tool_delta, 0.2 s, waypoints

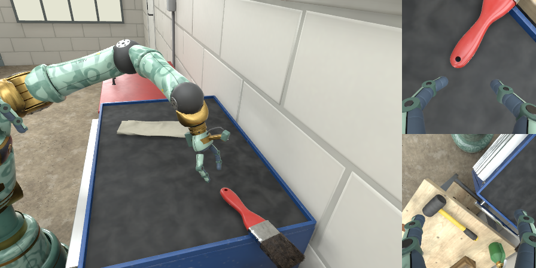R -245 168 233, 0 100 0, 49 0 87, 83, tips 0 -50 96, 0 49 97. L 43 362 431, 36 90 -26, -51 -4 -86, 41, tips 0 26 96, 0 -26 97. Camera 425, 2 52 85, 100 -4 0

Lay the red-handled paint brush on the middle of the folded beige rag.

R500500500500500500500 L516501508493510512501t500500501i500500500
